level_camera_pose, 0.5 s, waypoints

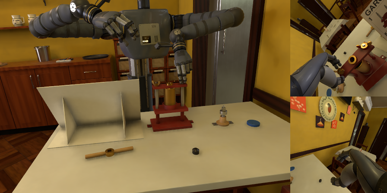R -55 31 704, 58 81 1, 49 -34 -81, 59, tips 15 10 124, 24 84 125, 6 84 125, -10 40 66, -22 39 60. L 160 237 900, 14 99 -5, 7 4 100, 31, tips 15 -24 124, 23 -71 125, 6 -69 125, -10 -41 60, -22 -40 55. Camera 465, -2 33 95, 100 6 0
R486508426558581501549466419059t500500500i500500500m500500500r500500500l500500500 L540559475514599495507504600031t500500500i500500500m500500500r500500500l500500500

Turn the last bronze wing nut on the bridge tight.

R486508426558582501549467419059t500499500m500501500 L540559475503600499507500600048t500509500i500493500m500491500r500501506l500501504
